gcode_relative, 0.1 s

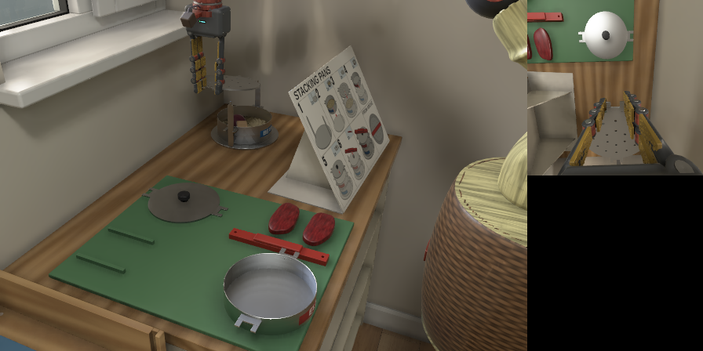R 769 -9 232, 2 0 -100, 99 14 2, 35. Base. Camera 119 877 626, 42 -75 -51, -87 -50 2

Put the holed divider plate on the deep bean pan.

G91 G1 X3.9 Y-23.3 Z1.4 A-0.2 B0.1 C0.0 S0.1
